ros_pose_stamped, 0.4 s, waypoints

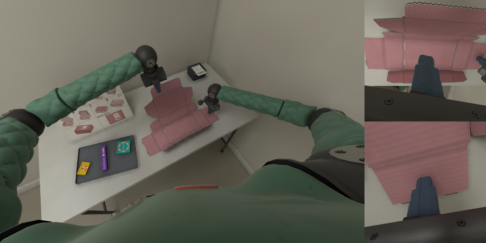R 675 -345 32, 0 0 -100, 96 27 0, 0. L 700 -26 303, 7 -11 -99, 15 -98 12, 0. Base. Camera 135 -22 879, 51 -12 -85, -23 -97 0
right_pose: {position: {x: 0.6748, y: -0.3452, z: 0.0319}, orientation: {x: 0.602, y: 0.798, z: -0.001, w: 0.001}}
right_gripper: {position: 0.0000}
left_pose: {position: {x: 0.7002, y: -0.0263, z: 0.3025}, orientation: {x: 0.995, y: 0.078, z: 0.032, w: 0.060}}
left_gripper: {position: 0.0000}
base: {forward: 0.0000, left: 0.0000, turn_left: 0.000}

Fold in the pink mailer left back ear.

right_pose: {position: {x: 0.6393, y: -0.2257, z: 0.0381}, orientation: {x: 0.602, y: 0.798, z: -0.001, w: 0.003}}
left_pose: {position: {x: 0.6796, y: 0.0602, z: 0.2857}, orientation: {x: 0.971, y: -0.084, z: 0.108, w: 0.196}}
base: {forward: 0.0001, left: -0.0001, turn_left: -0.001}
